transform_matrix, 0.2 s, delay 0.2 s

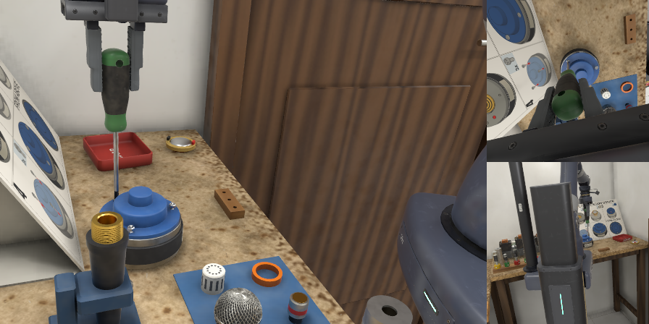R 557 -65 220, 0 0 -100, -89 -45 0, 33. Camera 401 496 392, -1 -91 -42, -99 -3 11
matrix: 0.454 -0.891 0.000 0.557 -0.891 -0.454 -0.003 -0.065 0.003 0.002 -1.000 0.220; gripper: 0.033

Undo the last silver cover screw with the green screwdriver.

matrix: 0.986 -0.166 -0.006 0.557 -0.166 -0.986 -0.003 -0.063 -0.005 0.004 -1.000 0.218; gripper: 0.023
